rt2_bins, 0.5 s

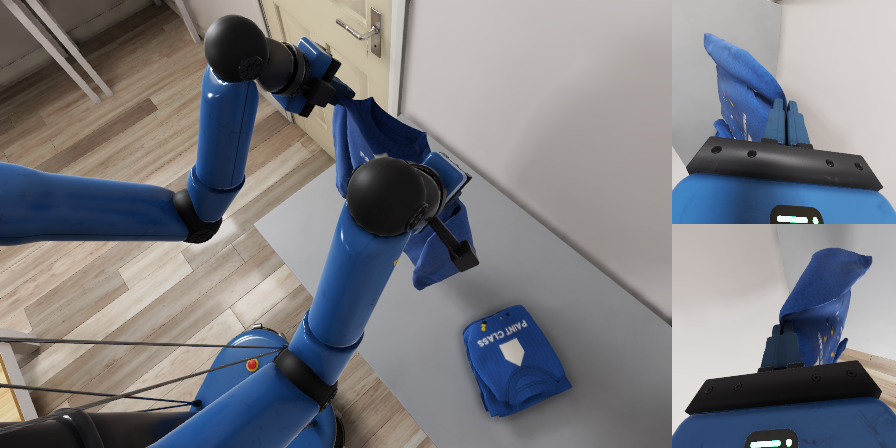R 620 -114 491, 63 8 -77, -78 2 -63, 3. L 620 129 505, 64 -2 -77, 76 -4 64, 7. Base. Camera 352 -263 985, 20 39 -90, 78 -62 -9

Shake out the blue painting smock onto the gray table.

0 129 124 137 116 125 125 251 129 128 129 127 128 132 239 128 128 128
